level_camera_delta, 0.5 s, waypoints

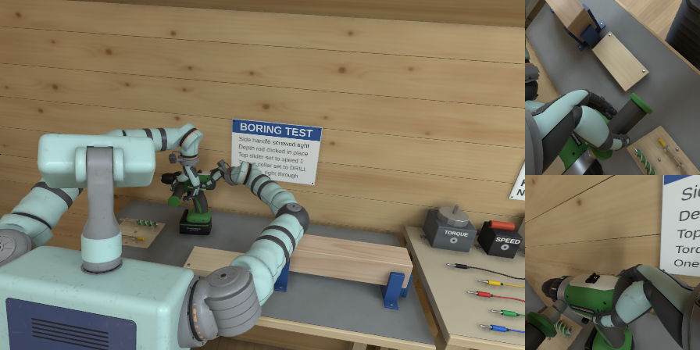R -179 559 1083, -83 55 0, 0 -1 100, 53, tips 14 8 104, 18 74 105, 3 74 106. L -250 554 977, -64 77 3, -77 -64 0, 39, tips 12 -14 104, 16 -65 105, 4 -66 106. Base. Camera 776, 2 43 90, 100 -5 0

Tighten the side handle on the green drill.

R499501501499500499485t501536491i499475497m501487498 L496501498499500374499t500501500i501500500m500500500 B500500500
